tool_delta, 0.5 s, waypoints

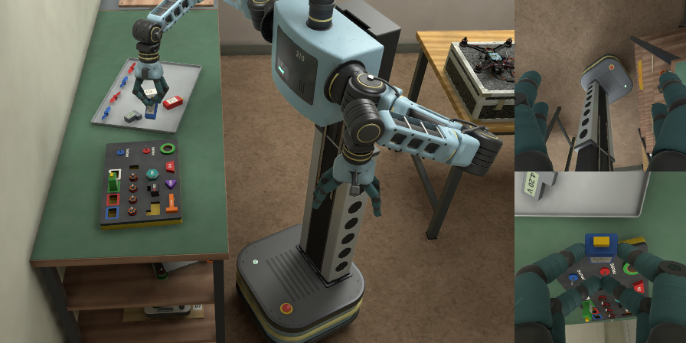R -306 1060 1407, -3 97 -23, 99 0 -13, 26, tips 19 -20 131, 19 22 131, -19 7 127, -19 -7 127. L 222 872 815, 0 100 0, -99 0 15, 112, tips 19 66 131, 19 -66 131, -19 -66 131, -19 66 131. Base. Camera 2046, 2 70 72, 100 -3 0

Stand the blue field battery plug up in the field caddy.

R356502533497541420485t500512497i500481494m500498499r500502499 L501500500500500500500
